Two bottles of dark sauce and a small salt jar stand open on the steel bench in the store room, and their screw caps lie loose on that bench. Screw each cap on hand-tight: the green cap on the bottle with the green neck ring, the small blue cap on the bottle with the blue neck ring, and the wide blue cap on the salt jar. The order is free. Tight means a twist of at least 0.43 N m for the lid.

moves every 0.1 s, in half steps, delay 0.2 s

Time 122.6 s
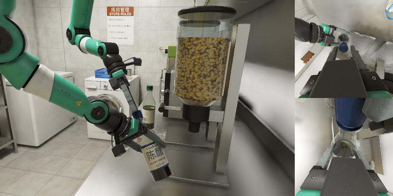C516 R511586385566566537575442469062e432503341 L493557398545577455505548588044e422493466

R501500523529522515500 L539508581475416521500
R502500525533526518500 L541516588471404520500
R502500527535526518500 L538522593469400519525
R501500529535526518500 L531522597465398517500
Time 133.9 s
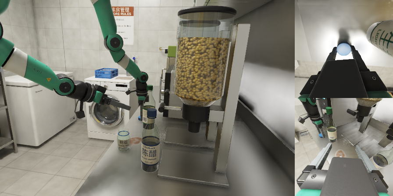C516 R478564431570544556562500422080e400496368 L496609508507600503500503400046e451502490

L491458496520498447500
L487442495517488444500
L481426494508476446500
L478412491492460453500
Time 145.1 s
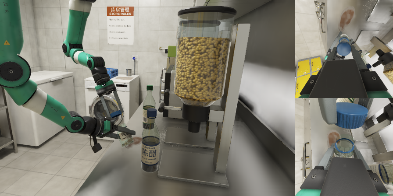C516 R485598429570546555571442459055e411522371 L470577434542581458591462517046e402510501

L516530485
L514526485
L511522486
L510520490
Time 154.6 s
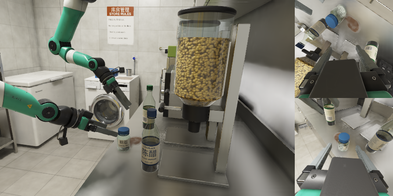C516 R467586416566552553563500422080e389514353 L482572449563572471482550585080e391507490

R495502495
hold
hold
hold
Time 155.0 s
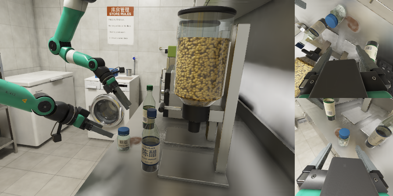C516 R464586414563559551563500422080e387513351 L482572449563572471482550585080e391507491

hold
hold
hold
hold
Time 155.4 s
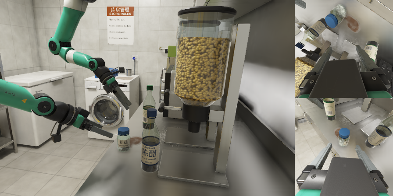C516 R464586414563559551563500422080e387513351 L482572449563572471482550585080e391507491

hold
hold
hold
hold
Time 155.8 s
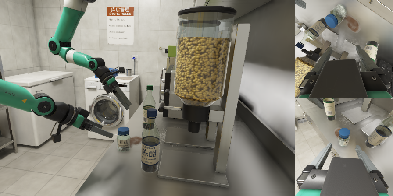C516 R464586414563559551563500422080e387513351 L482572449563572471482550585080e391507491

done
